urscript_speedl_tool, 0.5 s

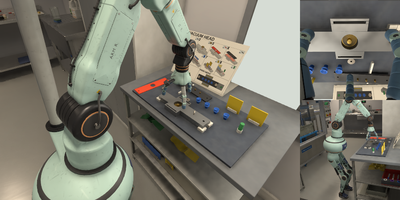R 137 503 670, 1 100 2, -15 -1 99, 141, tips 0 -80 147, 68 39 147, -68 39 147. Base. Camera 597, -1 62 79, 100 2 0

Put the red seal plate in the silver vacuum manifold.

speedl(in_tool([0.063, 0.159, -0.012, 0.00, 0.00, -0.21]), a=5)
rq_move(72)
set_thumb([0.000, 0.021, 0.001])
set_index([-0.030, -0.018, 0.001])
set_middle([0.028, -0.017, 0.001])
set_base([0.000, 0.000, 0.000])
